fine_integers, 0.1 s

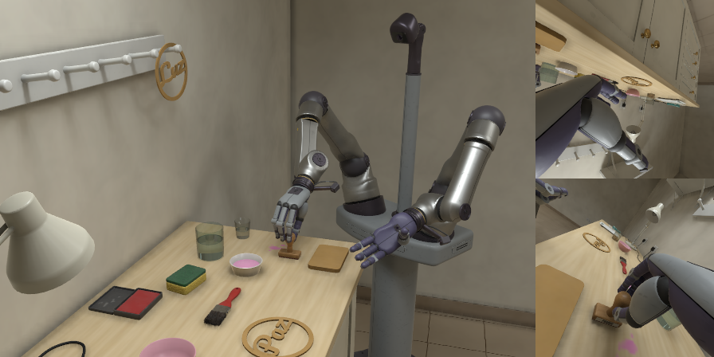R 621 116 63, 34 15 -93, 86 36 37, 26, tips 17 29 137, 24 70 139, 6 73 138, -13 68 134. L 605 440 148, 85 43 30, -51 55 66, 106, tips 17 13 136, 28 -115 137, 5 -116 138, -18 -116 134. Camera 1548 1228 732, -57 -75 -32, -79 61 -1
62057,11572,6262,16036,24082,4691,2646,1674,2892,13701,2415,7047,13869,550,7329,13778,-1325,6758,13409,60455,43960,14848,1925,13263,10558,10560,1677,1256,13557,2842,-11508,13720,550,-11569,13772,-1764,-11601,13393

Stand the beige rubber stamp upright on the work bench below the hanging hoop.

62050,11575,6225,16034,24086,4685,2611,1689,2773,13661,2422,7157,13732,550,6825,13778,-1225,6155,13409,60452,43952,14848,1924,13263,10558,10560,1707,1273,13564,2804,-11540,13727,550,-11593,13769,-1730,-11622,13388
